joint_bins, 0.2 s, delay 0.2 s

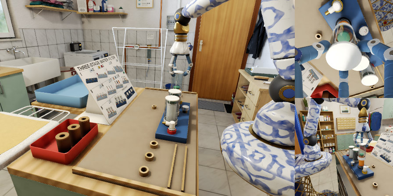R joints 26 17 -7 97 2 67 -154, 436 -228 225, -1 0 -100, -52 85 1, 51, tips 0 -33 146, 29 17 145, -30 17 146. Torso joints 557. Base. Camera 349 614 422, 26 -89 -37, -96 -28 2

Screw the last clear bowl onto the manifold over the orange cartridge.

128 132 129 134 128 118 128 65 128 128 128 128 128 128 128 128 128 128 128 128 128
